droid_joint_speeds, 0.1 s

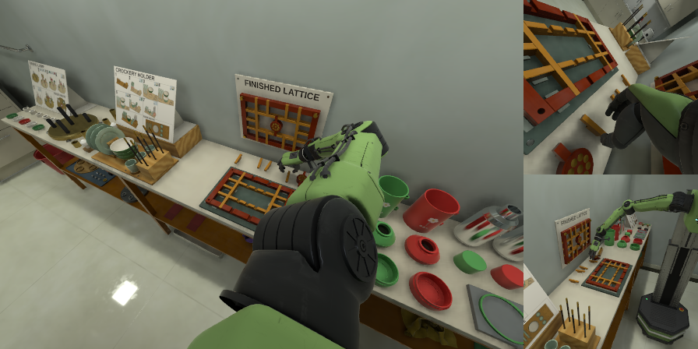R joints -48 74 54 28 57, 235 -705 59, 5 -29 -96, 99 16 0, 35, tips 14 22 124, 24 72 126, 6 72 125, -10 40 66. Torso joints 762. Base. Head -65 48. Camera 83 -71 736, 28 -61 -74, -91 -42 0

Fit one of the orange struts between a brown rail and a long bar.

[-0.02, 0.01, 0.01, 0.00, 0.01, 0.69, 0.009, 0.031, 0.000, 0.000, -0.050, 0.000, 0.000, -0.041, 0.000, 0.000, 0.000, 0.000, 0.000, 0.000, 0.000, 0.00, 0.00, 0.00]
